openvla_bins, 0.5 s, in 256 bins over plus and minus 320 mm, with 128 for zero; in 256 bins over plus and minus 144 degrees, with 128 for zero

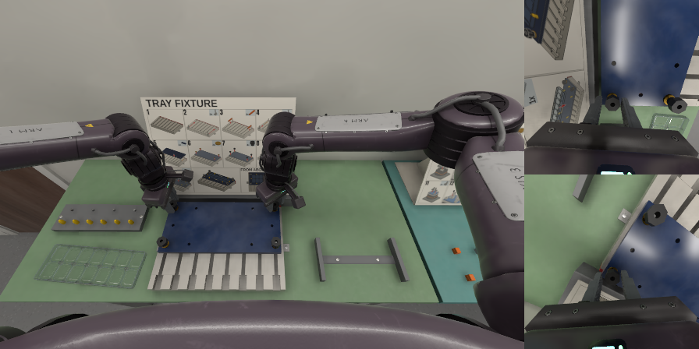R 41 91 662, 0 59 81, -81 48 -35, 34. L -277 90 664, 0 59 81, -6 81 -59, 34. Base. Head 0 54. Camera 674, 0 -58 -81

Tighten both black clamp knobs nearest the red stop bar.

128 128 128 128 116 111 78 128 128 128 128 115 110 79 128 128 128 128 128
